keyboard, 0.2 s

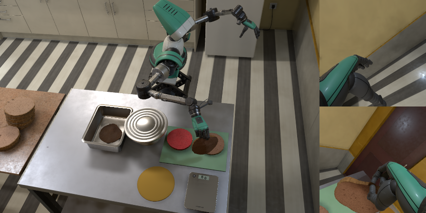R 126 1355 929, 12 91 -41, 27 -42 -87, 0, tips 18 37 106, 19 53 109, 7 45 63, -10 43 56, -22 42 51. L 527 1318 1780, 0 100 0, -98 0 21, 96, tips 15 12 123, 21 -106 124, 4 -106 125, -13 -107 122, -28 -104 102. Base. Camera 1566, -7 75 66, 100 9 0

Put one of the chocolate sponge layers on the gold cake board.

R> a41 r6 s21 e8 index 0 -1 0
